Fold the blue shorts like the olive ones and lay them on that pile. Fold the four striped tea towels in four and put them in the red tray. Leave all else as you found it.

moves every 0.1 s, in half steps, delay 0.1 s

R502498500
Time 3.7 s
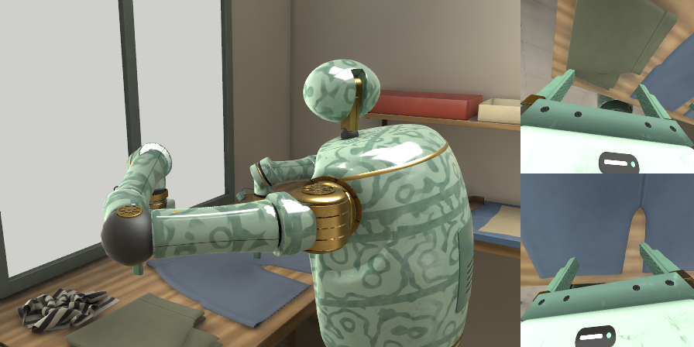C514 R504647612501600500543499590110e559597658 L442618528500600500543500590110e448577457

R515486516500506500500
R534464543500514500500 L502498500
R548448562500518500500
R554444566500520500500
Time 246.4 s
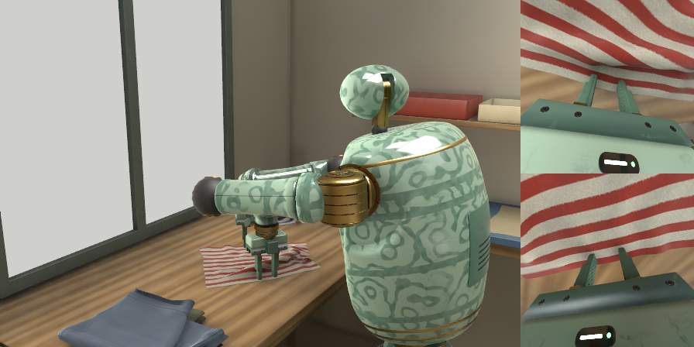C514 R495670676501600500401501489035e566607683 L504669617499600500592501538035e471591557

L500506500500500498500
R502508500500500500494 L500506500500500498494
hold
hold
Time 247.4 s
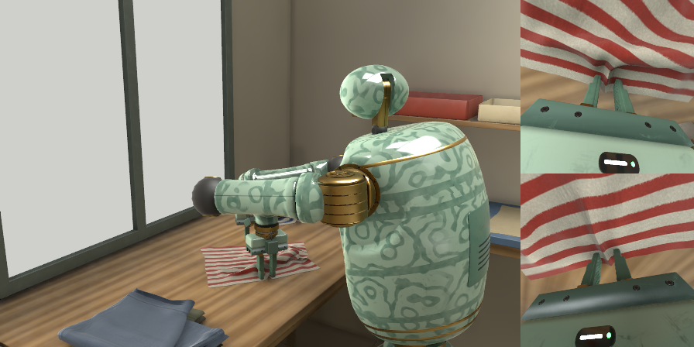C514 R495670676500600500401500488024e566607683 L504669617500600500592500538024e471591557

hold
hold
hold
R500508500500500500493 L500506500500500500495
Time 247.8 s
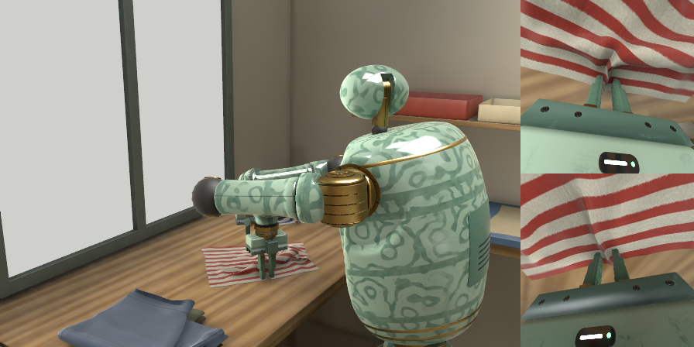C514 R495670676500600500401500488019e566607683 L504669617500600500592500538018e471591556

hold
hold
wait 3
R502508500500500500494 L500506500500500498493
R502508500500500500494 L500506500500500498493
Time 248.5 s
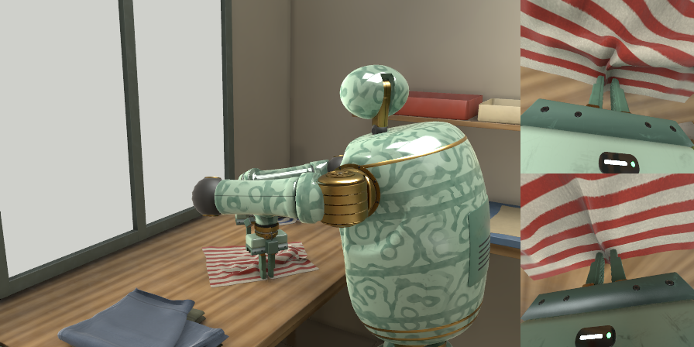C514 R495670676500600500401500488012e566607683 L504669617500600500593500538013e471591557

L500506498500500500495
hold
hold
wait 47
R504484504e502484508 L502482496500508498500
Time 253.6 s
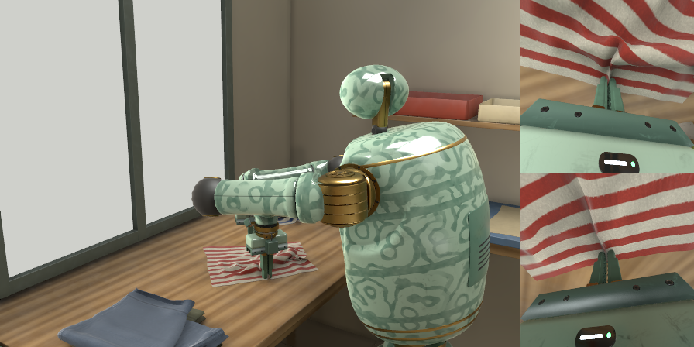C514 R495670676500600500401500488005e566607683 L504669617500600500593500538003e471591556

R506460506 L506458492500518498500
R506442508500498500495 L506440492500524500500
R508438506 L508440490500524502500
R506438508 L506440490500524500500
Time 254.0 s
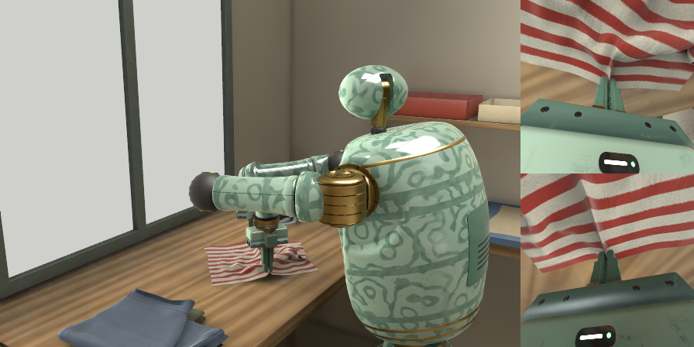C514 R496664677500600500401500488003e567602685 L505662616500600500596500528003e470586555

R508440506 L508442490498522500500
R520442501 L516440491498516500500
R532442499 L526440491500508500500e502464500
R538442495500502500500 L532440491500504500500
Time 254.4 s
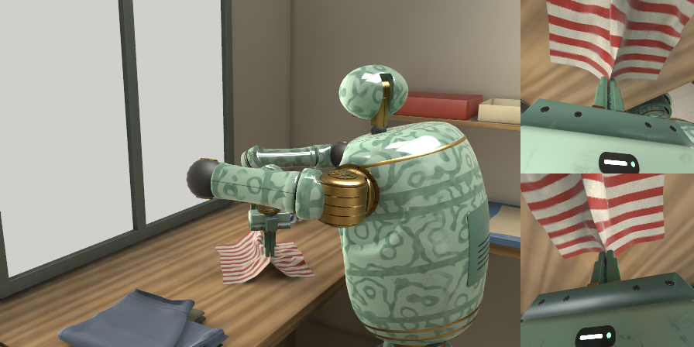C514 R498651678500600500401500487003e570595689 L507649614500600500599500513003e470578554

R538440493 L532442491
R538440493500504498500 L530442491500502500500
R538442495498504498500 L530442491
R538442495 L532440491500504500500
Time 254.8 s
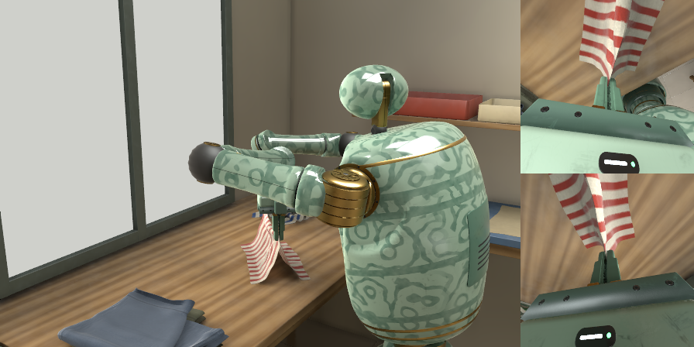C514 R506638677500600500401500489003e576588693 L513637612500600501599500511003e471569554

R538440495500502500500 L532440491
R538440493500504498500 L532442491498502498500
R536444493 L528444491498502498500
R524466497 L518466495
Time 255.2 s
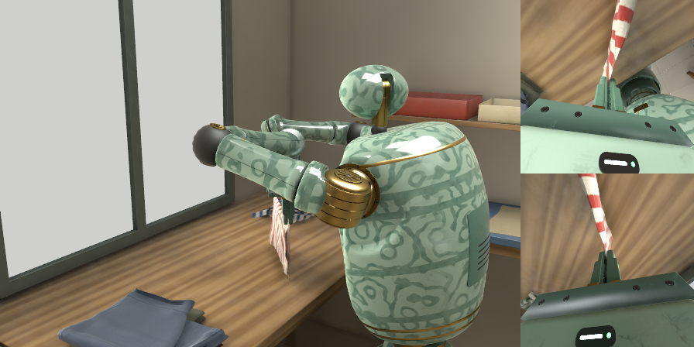C514 R514626676500600500400500491003e582580696 L520624610500600500600500509003e474558554

L508488498500502500500
R500500500
hold
hold
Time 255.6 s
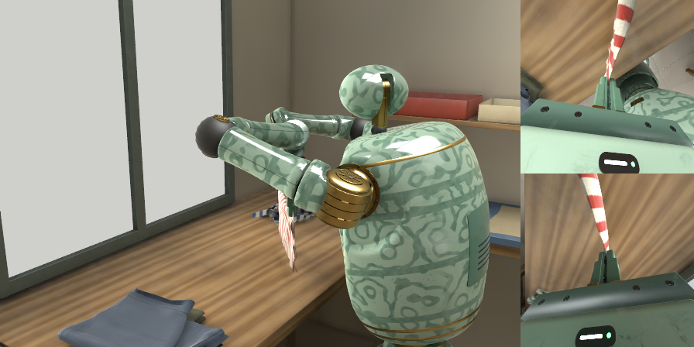C514 R516622675501600500400501492003e584577696 L522620609500600500600500508003e475555555

hold
hold
hold
hold
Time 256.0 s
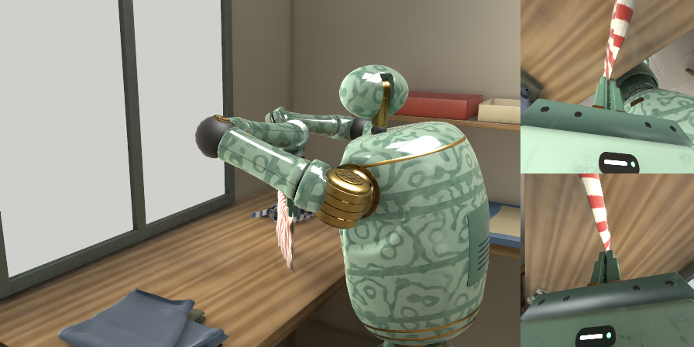C514 R516622675501600500400501492003e584577696 L522620609500600500600500508003e475555555

hold
hold
hold
hold
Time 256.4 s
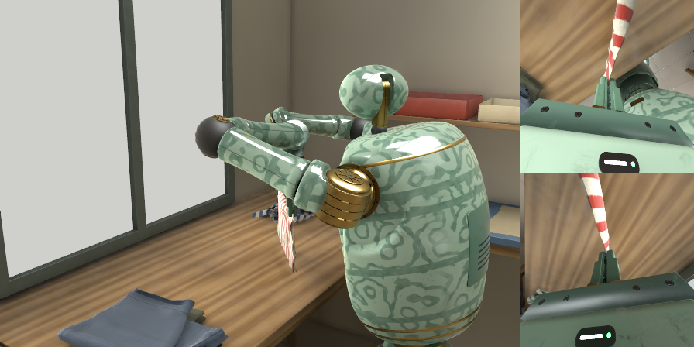C514 R516622675501600500400501492003e584577696 L522620609500600500600500508003e475555555

hold
hold
hold
hold
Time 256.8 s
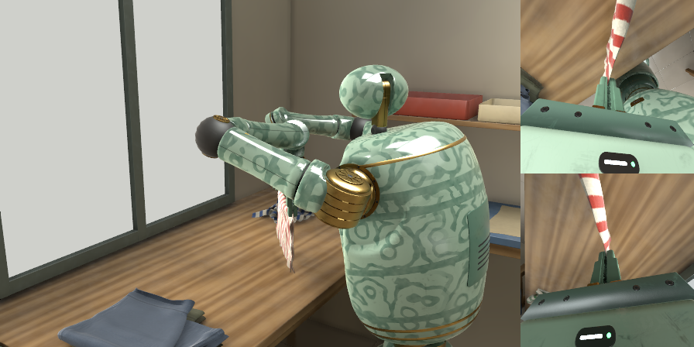C514 R516622675501600500400501492003e584577696 L522620609500600500600500508003e475555555

hold
hold
hold
hold
hold
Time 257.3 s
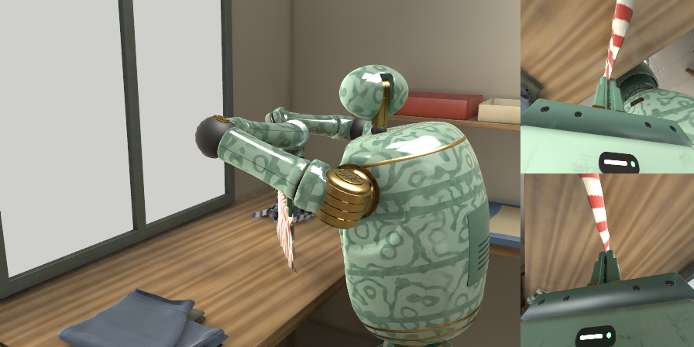C514 R516622675501600500400501492003e584577696 L522620609500600500600500508003e475555555

hold
hold
R492514498 L492514498
R484530499 L484530497
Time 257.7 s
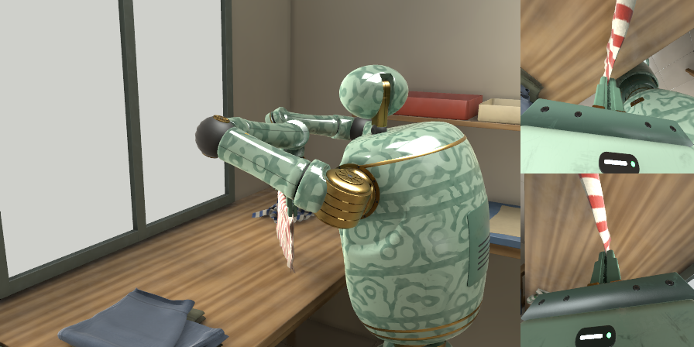C514 R516622675501600500400500492003e584577696 L522620609500600500600500508003e475555555

R478538497 L478538497
R476538497 L478538497
R470536497502500500500 L470538497500500498500e479544483
R460536495502500496500 L458536495502500494500
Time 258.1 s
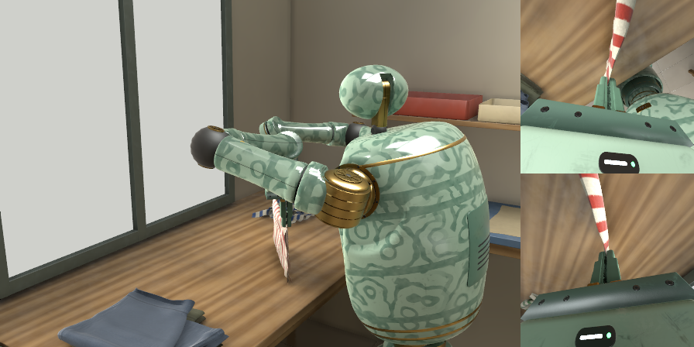C514 R511630675501600500400501492003e581582695 L517628609501600500600499508003e472561553

R452536494500500494500 L452538494502500494500
R450538494500500494500 L452538494502500494500
R454540496502500496500 L456540496500500496500
R458544495502500496500 L458544495500500496500
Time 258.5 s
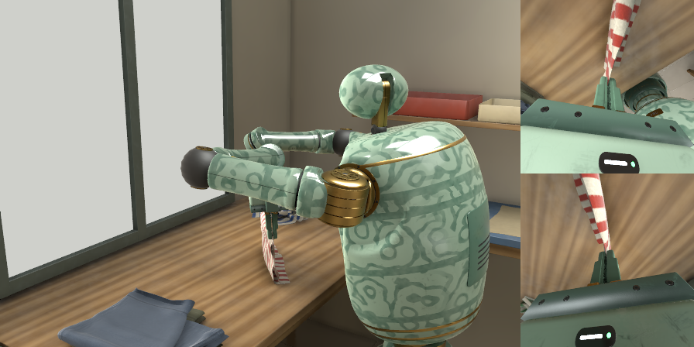C514 R501638674506600500401506492003e570586690 L507636608506600501600494508003e468571547

R460544495 L460546495500500496500
R460544495502500498500 L462546495500500496500
R460544497502500496500 L462546497502500496500
R460546495 L462546497502500496500
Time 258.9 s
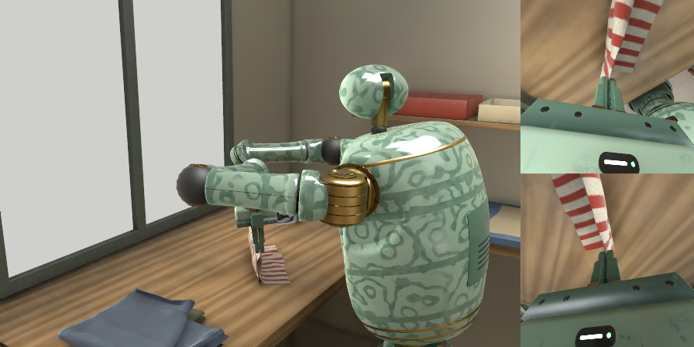C514 R493648673509600500401509492003e561591683 L498646607509600500599491508003e465579542

R462544495502500498500 L462544495
R464544497502500496500 L464544495500500496500
R462542497 L466544495
R464542497502500498500 L466544495502500496500
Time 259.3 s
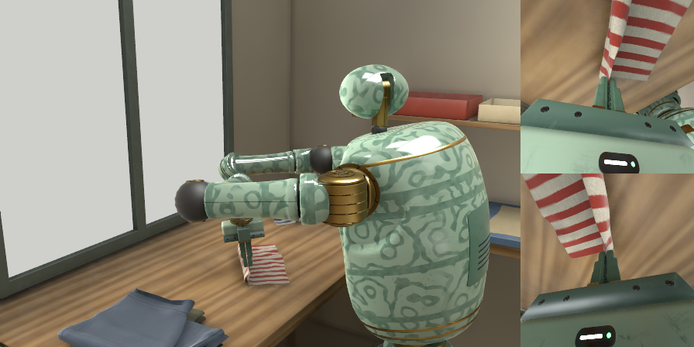C514 R485658673513599500401513492003e551596674 L490656607512599500599488508003e465587538

R470534497502500498500 L474536497
R478526499 L480526499500500498500
R480522499500500498500 L484520499500500498500
R484518499 L484518499
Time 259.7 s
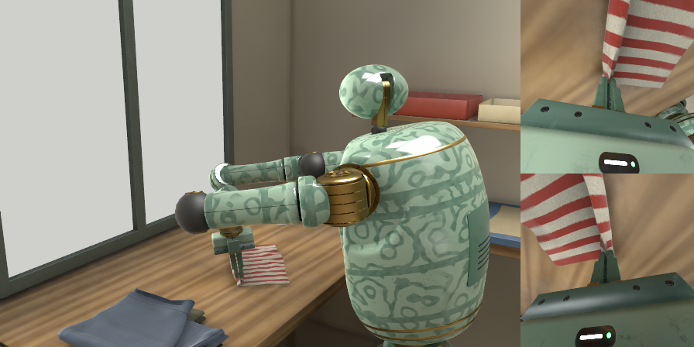C514 R479665672514599501401514492003e542599661 L484663606514599501599486508003e465593536

R492510496502500500500e468492431 L490512496
hold
hold
L500500500
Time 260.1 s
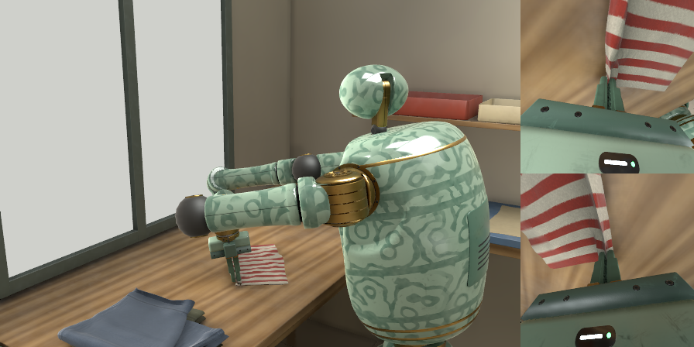C514 R477667672515599501401515492003e536597647 L483666606515599501599485507003e465595535

hold
hold
hold
R500496500500500500510e504502514 L498496500500500500508
R496494498500500502520e509502524 L496494500500500502519
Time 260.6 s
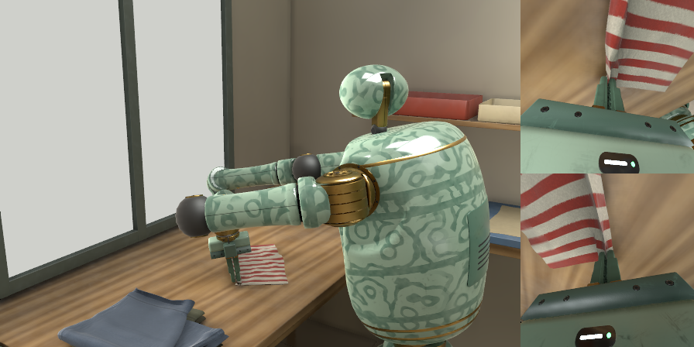C514 R477667672515599501401515492003e536597647 L483666606515599501599485507003e465595535

R496492500e504500514 L494494500
R494492498500500504511e498498498 L496494498500500502511
R494494498e500500502 L494494498500498502500
R496492498500500502500e506500514 L496492498500500504503
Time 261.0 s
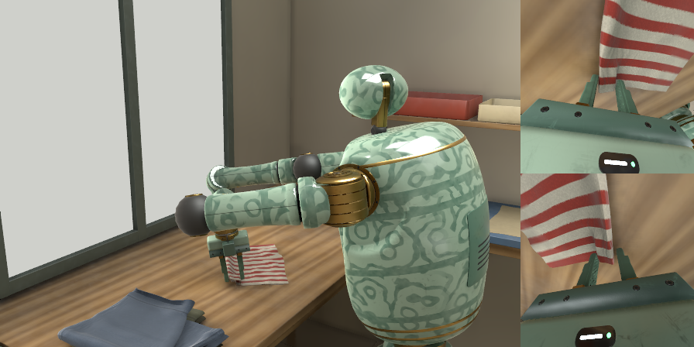C514 R476666672513599501401513492034e537597650 L481665606514599501599486507033e465594535

R496480500500500504500e513498532 L498480500500500504500
R496464500498500506505e522494545 L500462500500500506503
R500456500498500506500e524492551 L502454500500500506500
R504458500498500504500e522492545 L502460500498500504500
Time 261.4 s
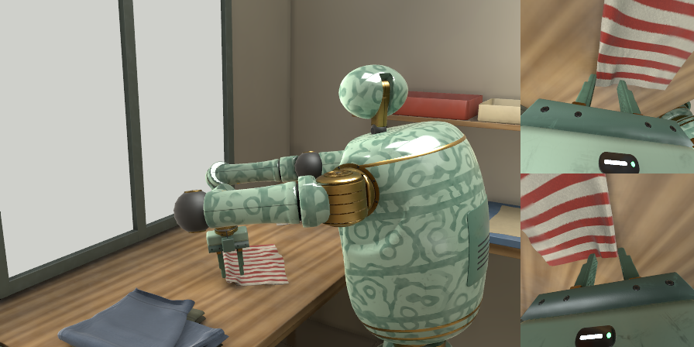C514 R475662672510599501401511492039e539597655 L480660606510599501599489508039e464591535

R502472500500500502500 L500474500498500502500
hold
hold
hold
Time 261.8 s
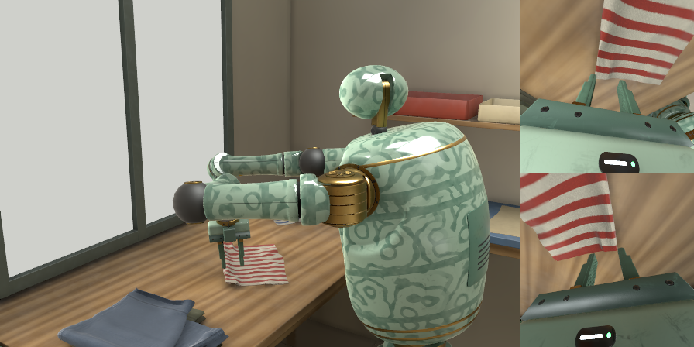C514 R475656672508600501401508492039e542596661 L481655606508600500599492508039e464587535

R522486491500514502503 L496484508502514502500
R543472484500530504504 L491470516502528504503
R557466484500536504500 L489464522500536504500
R557466482500536502500 L489466520500536504505
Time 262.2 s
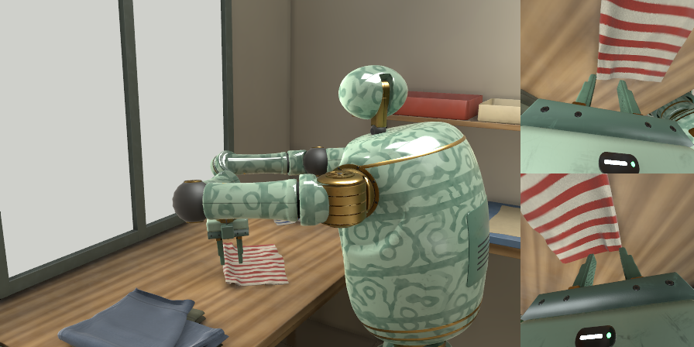C514 R479654671507600501400507502043e548596670 L479652608507600501600493498039e464586536

R555466480500536502500 L487466518502536504500
R555466480500536502503 L487466518502536504500
R557466482498536502500 L489466522502536504500
R555464482498536502500 L489466522502534504504
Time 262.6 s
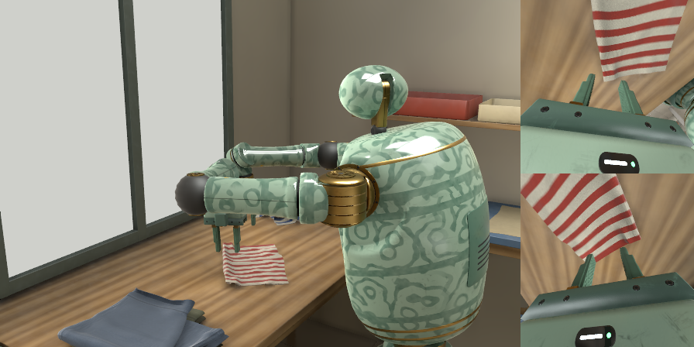C514 R490647667504600500404504528046e559594681 L477645612505600500596495471044e465584540

R553466482500536502500 L489466520502534504500
R553464482500536502504 L489466518500536504500
R555464482500536502500 L489466520500536504500
R553466482500536502500 L489466522502534504503
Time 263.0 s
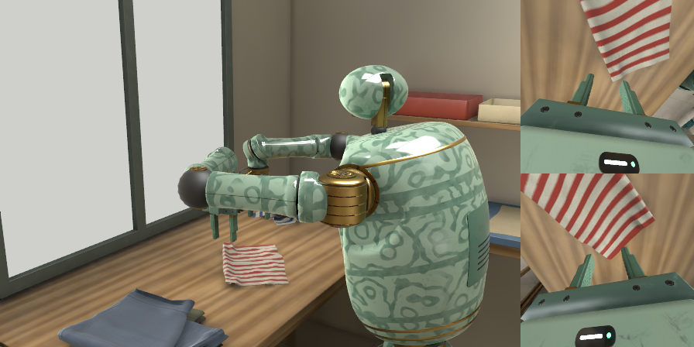C514 R501640663501600500414501551050e568588689 L474638616502600500585498448048e466581544

R539476477500536500500 L497476524502534502500
R523486471498536500500 L505486528500534502500
R517490469498536498500 L511492532500536500500
R515490471500536498503 L511492532502536500500
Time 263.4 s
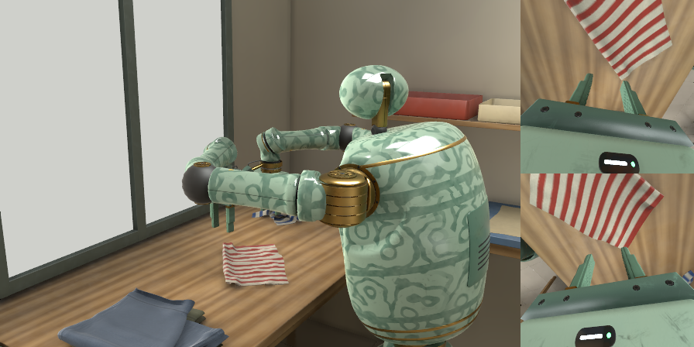C514 R509635658500600500431500572050e573582692 L474633622500600500569499428051e468580549

R515490469500536500500 L511490530502536500500
R515492467500536500500 L511490530500534502503
R515492469500536500500 L511492532500534502500
R515490471500536500500 L511492532500534500500
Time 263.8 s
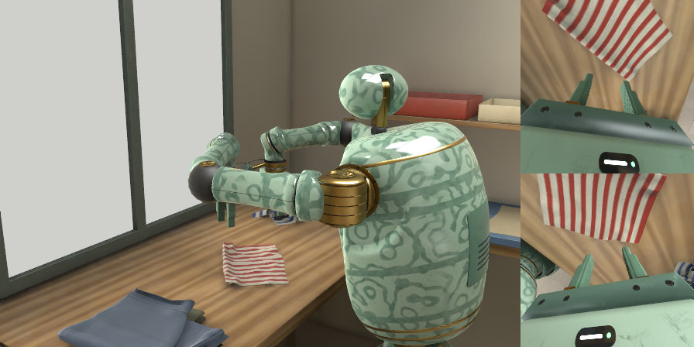C514 R512633652500600500452500588053e573577692 L476631628501600500548500412054e471581556

R515490469498534500500 L509492530502534500500
R515490469498534500503 L511490530502536500500
R515492469500534500500 L511490532500536500500
R513492472500532500500 L509492530500532502500
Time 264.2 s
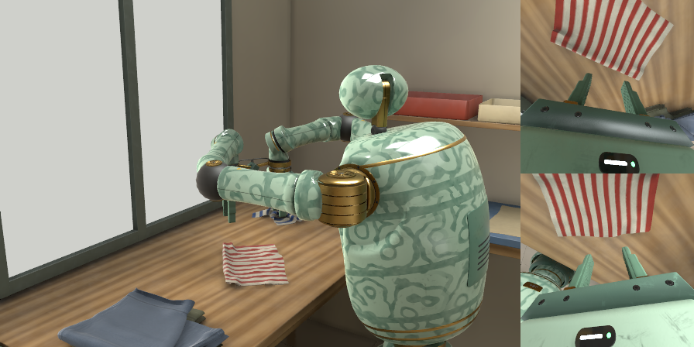C514 R515631646500600500477500597055e572573691 L478630635501600500523500403054e474583563

R509494482500522498500 L507494518502520502500
hold
hold
L502500500500500500500
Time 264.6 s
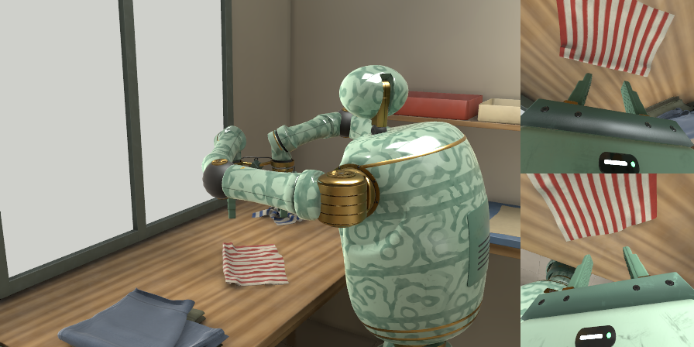C514 R517630642501600500492500600056e571569689 L479628639500600500508500400054e477583567

hold
hold
hold
R496540500500498502500 L498540498
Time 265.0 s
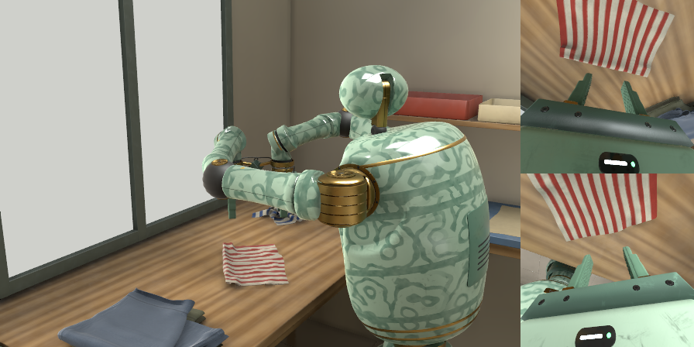C514 R517630642501600500492500600056e571570690 L479629639500600500508500400054e477583567

R494582502500496502500 L498582498500498500500
R492604502500494500500 L498604500
R490602502 L498602500
R492600502500496500500 L500600498
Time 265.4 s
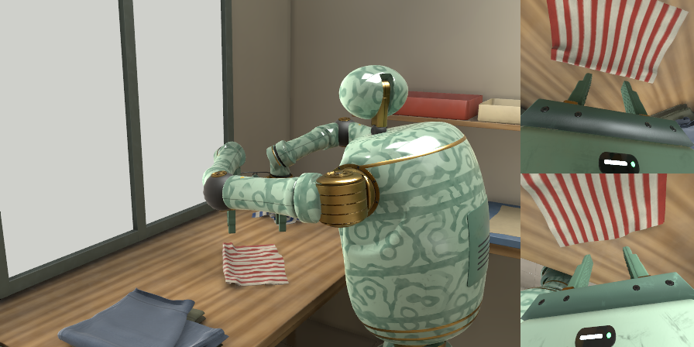C514 R516644643501600500490500599056e569579690 L479643639500600500509500400054e478592567

R494594502500496502500 L498594498500498500500
R496560500500496502500 L498560500
hold
L502498500502500502500
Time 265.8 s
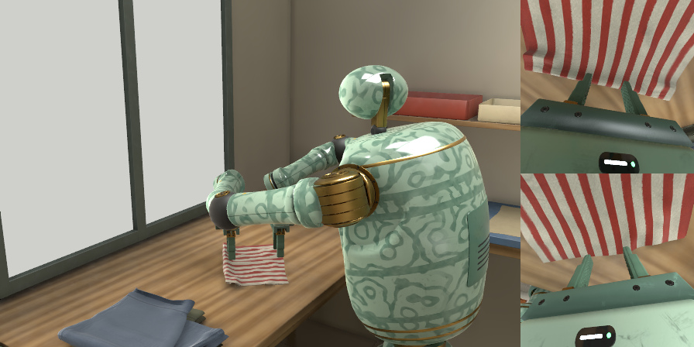C514 R514663643501600500487500599056e568592688 L478661639501600499510499400054e481603567

R502498500
hold
L500498498
hold
